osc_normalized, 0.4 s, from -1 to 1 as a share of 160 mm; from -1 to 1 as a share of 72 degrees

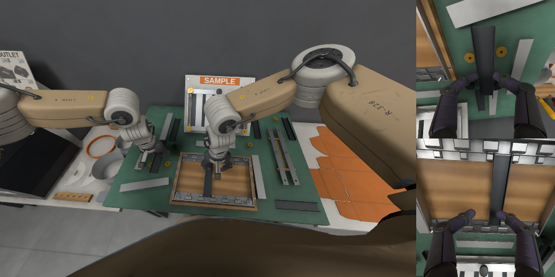R 318 -71 65, 3 0 -100, 21 98 0, 38, tips 0 -27 146, 0 27 147. L 412 165 71, 20 3 -98, 19 98 7, 25, tips 0 21 145, 0 -21 146. Base. Camera 90 -8 598, 58 -8 -81, -14 -99 0

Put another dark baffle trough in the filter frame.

[0.278, -0.630, 0.042, -0.013, -0.074, 0.010, 0.38, 0.000, -0.008, 0.000, 0.000, 0.000, 0.000, -0.391, -0.489, 0.032, 0.035, 0.005, -0.009, 0.84, 0.000, 0.000, 0.000, 0.000, 0.000, 0.000, 0.000, 0.000, 0.000]
